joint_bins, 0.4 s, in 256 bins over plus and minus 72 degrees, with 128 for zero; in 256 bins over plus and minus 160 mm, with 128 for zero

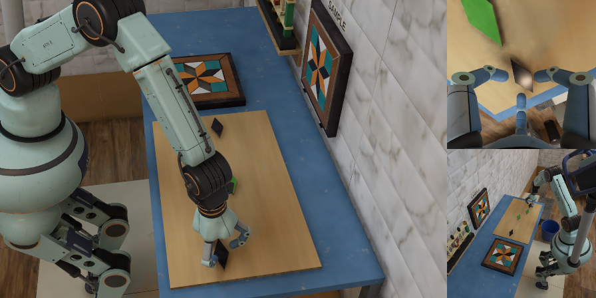R joints 47 41 95 19 36 -2, 365 -397 30, 10 0 -100, 50 -86 5, 46, tips 0 -32 133, 26 15 132, -27 15 132. Torso joints 254. Base. Camera 249 -1085 1003, 13 71 -69, 99 -17 1

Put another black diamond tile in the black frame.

128 129 127 128 128 128 82 128 128 128 128 128 128 128 128 128 128 128 128 128
